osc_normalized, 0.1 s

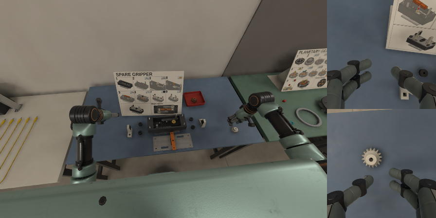R 407 -482 867, 1 0 -100, -1 100 0, 25, tips 0 -22 146, 12 20 147, -12 20 147. L 481 259 948, 48 0 -88, 0 -100 0, 31, tips 0 24 145, 12 -24 146, -12 -24 146. Base. Camera 122 -9 1530, 54 -5 -84, -10 -100 0

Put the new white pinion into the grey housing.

[-0.030, -0.022, -0.038, 0.000, 0.000, 0.000, 0.60, 0.000, 0.000, 0.000, 0.000, 0.000, 0.000, 0.000, 0.000, 0.000, 0.000, 0.000, 0.000, 0.000, 0.000, 0.000, 0.50, 0.000, 0.000, 0.000, 0.000, 0.000, 0.000, 0.000, 0.000, 0.000, 0.000, 0.000, 0.000]
